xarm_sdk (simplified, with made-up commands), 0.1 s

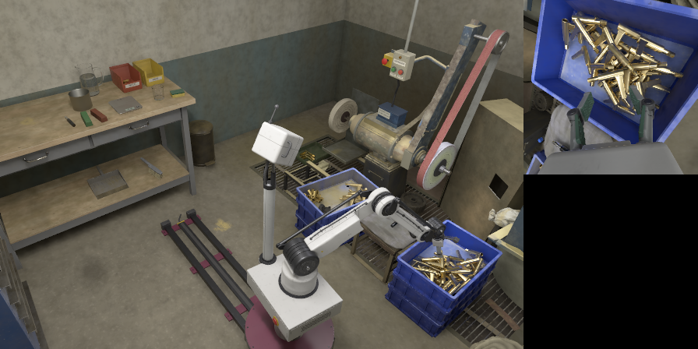R 927 -140 481, 43 -7 -90, -72 -62 -30, 69. Base. Camera -759 -963 2179, 41 69 -60, 86 -51 1
arm.set_servo_cartesian([926.5, -140.3, 481.0, -161.8, -18.7, -55.3])
arm.set_gripper_position(463)
base.move(0.0, 0.0, 0.0)

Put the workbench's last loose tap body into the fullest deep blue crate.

arm.set_servo_cartesian([897.1, -140.5, 547.5, -161.7, -18.8, -55.3])
arm.set_gripper_position(674)
